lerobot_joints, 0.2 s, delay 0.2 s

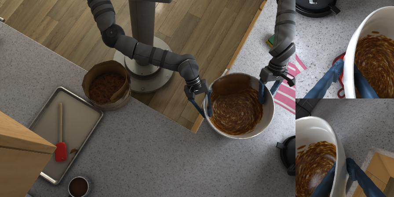R joints 78 -21 -88 57 51 -60 -77, 622 362 987, 64 49 -59, 29 -87 -41, 5. L joints 108 91 -107 100 99 -67 -132, 541 603 1021, 58 5 -81, 28 -95 14, 6. Camera 883 115 2120, -26 -2 -97, -10 100 0
{"right_j1.pos": 77.9, "right_j2.pos": -21.3, "right_j3.pos": -88.4, "right_j4.pos": 56.8, "right_j5.pos": 50.7, "right_j6.pos": -60.0, "right_j7.pos": -76.9, "right_grip.pos": 4, "left_j1.pos": 108.5, "left_j2.pos": 91.4, "left_j3.pos": -106.8, "left_j4.pos": 99.7, "left_j5.pos": 99.1, "left_j6.pos": -67.0, "left_j7.pos": -132.0, "left_grip.pos": 5}

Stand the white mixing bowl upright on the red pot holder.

{"right_j1.pos": 77.5, "right_j2.pos": -21.4, "right_j3.pos": -88.3, "right_j4.pos": 56.6, "right_j5.pos": 50.5, "right_j6.pos": -59.3, "right_j7.pos": -76.5, "right_grip.pos": 33, "left_j1.pos": 108.6, "left_j2.pos": 91.4, "left_j3.pos": -106.5, "left_j4.pos": 99.8, "left_j5.pos": 99.4, "left_j6.pos": -67.0, "left_j7.pos": -130.5, "left_grip.pos": 0}
